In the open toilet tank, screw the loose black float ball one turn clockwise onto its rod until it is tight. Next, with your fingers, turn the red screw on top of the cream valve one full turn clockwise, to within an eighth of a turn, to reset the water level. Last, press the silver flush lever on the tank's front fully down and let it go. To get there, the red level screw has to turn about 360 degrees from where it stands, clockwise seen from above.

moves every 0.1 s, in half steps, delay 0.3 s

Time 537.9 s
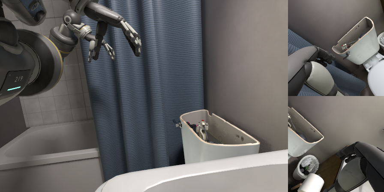C511 R483493362500600500600500510081t513490603i518589604m503590605r489590602l476588586e493455287 L453493454500600500400500491081t513510603i518411604m503411605r489410602l476412586e379505473

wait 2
L501502502
L505506503
L510512505497498500500e504510502
L514516507496496501500e507514502
Re501502502 L515520508497496500500e510518499
L518526508497496500500e510526499
L521528508494496500500e514522498
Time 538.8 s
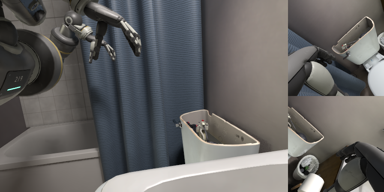C511 R483493362500600500600500510081t513490603i518589604m503590605r489590602l476588586e493455287 L455495454500600498401500490081t513510603i518411604m503411605r489410602l476412586e380507473

L526532509494496500500e517522498
L532536506496496501500e517530501
L535542504496496501500e526530499
L538542501496496501500e526530499
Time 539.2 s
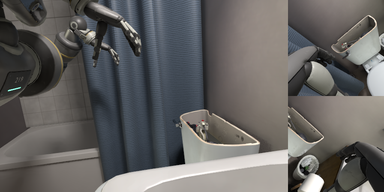C511 R483493362500600500600500510081t513490603i518589604m503590605r489590602l476588586e493455287 L460501456500600495401499486081t513510603i518411604m503410605r489410602l476412586e383512473

L538542498496498498500e521532497
L540546494497500500500e529534496
L546546489498500501500e536532498
L546544483e537530497
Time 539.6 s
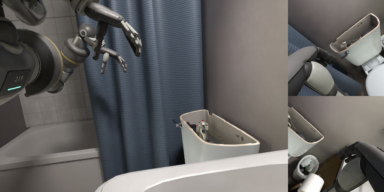C511 R483493362500600500600500510081t513490603i518589604m503590605r489590602l476588586e493455287 L467509457499600492401498484081t513510603i518411604m503410605r489410602l476412586e388519473

L545544479500502500500e536530495
L547542478500504500500e539528495
L547540475500504500500e539524495
L546536470502506499500e540522494
